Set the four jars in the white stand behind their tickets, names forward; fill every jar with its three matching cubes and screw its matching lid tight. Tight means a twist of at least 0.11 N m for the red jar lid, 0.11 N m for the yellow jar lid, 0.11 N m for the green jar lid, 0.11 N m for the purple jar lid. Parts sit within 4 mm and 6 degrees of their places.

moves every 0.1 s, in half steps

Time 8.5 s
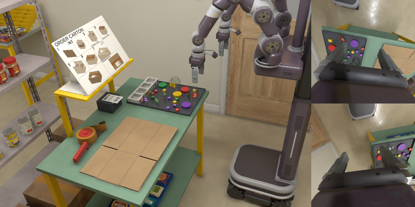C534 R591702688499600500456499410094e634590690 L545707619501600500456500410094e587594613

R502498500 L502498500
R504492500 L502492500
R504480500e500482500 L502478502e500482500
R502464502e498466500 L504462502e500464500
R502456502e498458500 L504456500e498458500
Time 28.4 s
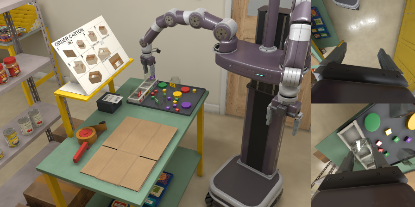C534 R472740707500600499574499433057e516638676 L611696489500600501571500430094e630584526

R504498575503442501500
R503498554501458502500
R504498535501472502500
R502498518
R501498504502496499500
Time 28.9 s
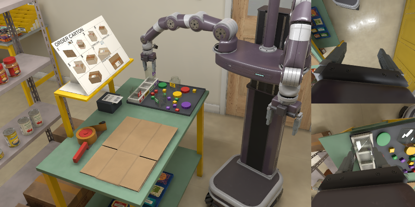C534 R473740718500600500590500457057e519645682 L611696489501600501571500430094e630584526

hold
hold
hold
hold
R502504499488500507500
R502510499476502511500e514530527 Le499500498
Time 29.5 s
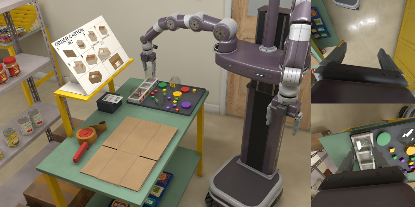C534 R473740718499600497590500457057e519647683 L611696489501600501571500430094e630584526

R503508501482502509500
R504504499493500505500
R502498499499500503500
R504498499
hold
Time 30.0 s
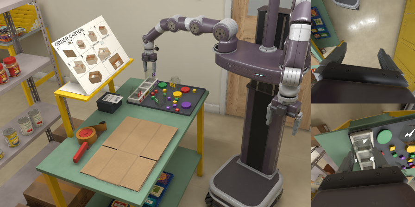C534 R473742717495599489590500457057e521650685 L611696489501600501571500430094e630584526

hold
R500504500504500499500
R497510499508498497500
R499510498508498497500
R503506501
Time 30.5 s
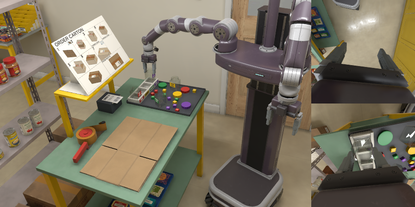C534 R472744717497600492591500457057e520651684 L611696489501600501571500430094e630584526

R503508503504500499500
R503512501506500498500
R502520499509500497500
R499530498511500494500
R499538496510500492500
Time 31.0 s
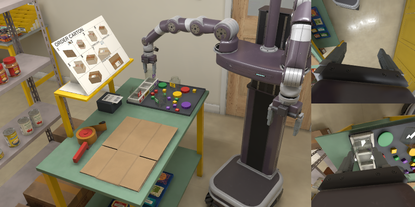C534 R473745717498600497590501457057e519652683 L612696488500600501571500430094e630584526

R496530495
R500510494502500499500
R500506496
hold
hold
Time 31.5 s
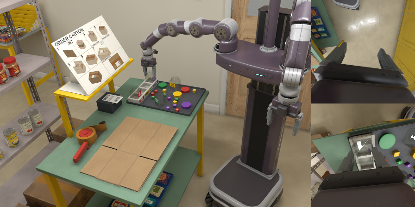C534 R472749717500600501590500457057e518655681 L611696489500600501571500430094e630584526

R499506498496500501511
hold
hold
hold
hold
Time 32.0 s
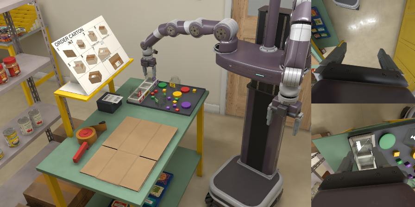C534 R472749717501600501590500457068e518655681 L611696489500600501571500430094e630584526

hold
R504492499
R506474498
R504454499500500500504
R506446498500502500500
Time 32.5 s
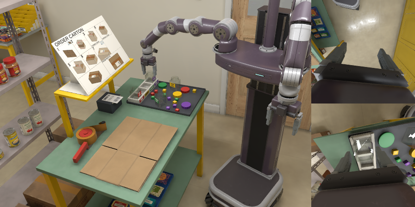C534 R472747717500600500590500457072e518650681 L611696489501600501571500430094e630584526

R509450497500510500500
R526468488500530500500
R544486480500552500500
R562494473500574500500
R576498468497588499500
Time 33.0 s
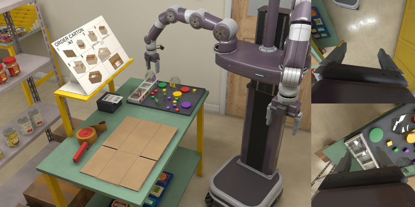C534 R481738713499600501567501426072e520633682 L611696489501600501571500430094e630584526

R580498464497596499500
R582500463499598498500
R582500463499598498500
R580500464499598498500
R577500467499592498500
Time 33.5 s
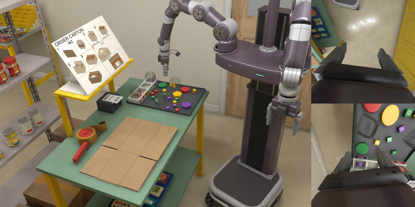C534 R502739703499600500481500402072e526620682 L611696489501600501571500430094e630584526

R570500470499582498500
R553500476499564498500e509484507 Le501500502
R534500483499542498500
R518500491500520500500
hold
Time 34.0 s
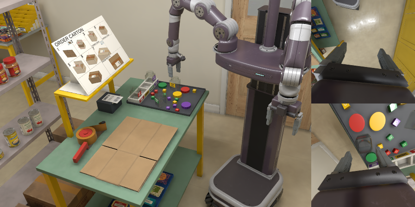C534 R514739697500600500435500424072e529616683 L611696489501600501571500430094e630584526

hold
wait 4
R500498500
hold
hold
hold
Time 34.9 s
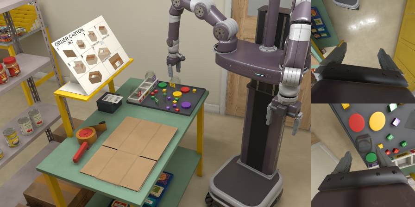C534 R514739697500600500435500424072e529616683 L611696489501600501571500430094e630584526

R500516494
R498536490
R500546494
R501548497
R504542499500500500500
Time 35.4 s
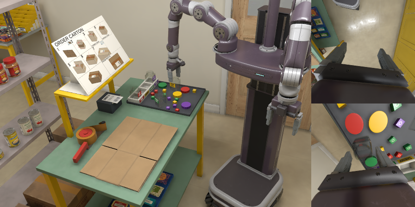C534 R514749696500600500435500424072e526625684 L611696489501600501571500430094e630584526

R504530499500500500460
R502514499500500500460
R502502499500500500460
R502498499501500502490
R502496499501498502490
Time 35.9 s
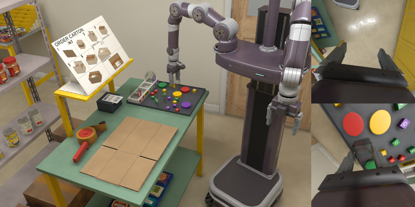C534 R514753696500600500435500424057e525629685 L611696489501600501571500430094e630584526

R499478498500496500490
R492458496500490500500
R476458487500468500500
R458468479500444500500
R436478472500422500500
